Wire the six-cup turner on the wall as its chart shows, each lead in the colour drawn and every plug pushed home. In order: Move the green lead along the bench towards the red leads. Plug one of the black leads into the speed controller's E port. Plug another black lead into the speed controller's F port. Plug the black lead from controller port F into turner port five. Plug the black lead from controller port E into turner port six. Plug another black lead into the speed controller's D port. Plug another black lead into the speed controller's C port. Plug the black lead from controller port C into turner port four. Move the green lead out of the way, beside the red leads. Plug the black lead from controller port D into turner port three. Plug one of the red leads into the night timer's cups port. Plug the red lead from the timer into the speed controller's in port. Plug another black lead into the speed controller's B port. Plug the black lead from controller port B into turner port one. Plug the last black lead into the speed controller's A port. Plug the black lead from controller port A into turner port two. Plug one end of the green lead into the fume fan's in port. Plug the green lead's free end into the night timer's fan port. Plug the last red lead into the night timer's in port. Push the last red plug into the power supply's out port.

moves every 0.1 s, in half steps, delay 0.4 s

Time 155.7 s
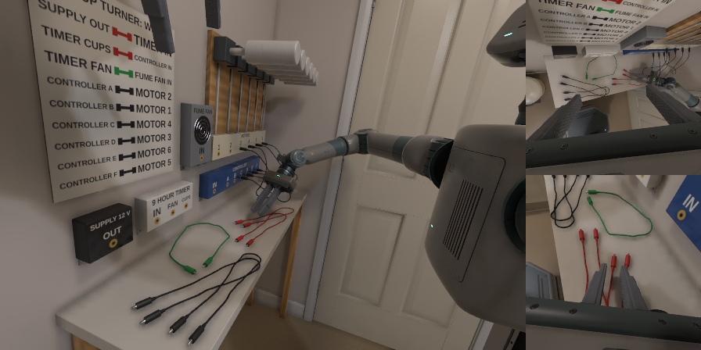C515 R503589451449570451431500572026e616518509 L470474355500585552529450581128e518442254

R459526460e433498491
R464532464502502501500e436500488
R477534475e457508491
R490532486e474510495
Re486510497
R503510499
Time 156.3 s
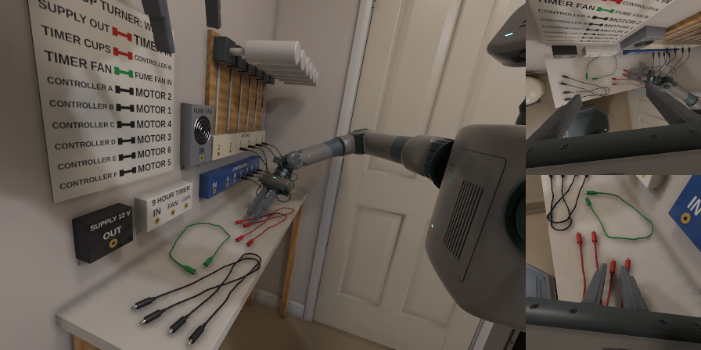C515 R499591447449571451431500572026e609518509 L469474355500585552529450582128e518442254

R501502498500500500500
R501498498
R501498498500500500474
hold
hold
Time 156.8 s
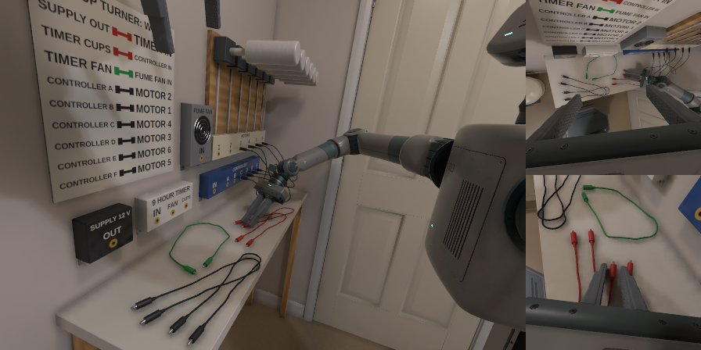C515 R496597444448571452431500573026e604519508 L469474355500585552529450582128e518442254

hold
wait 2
R503472499500504500500
R501444498500510500500
R497418497500522500500
R496410494500534500500
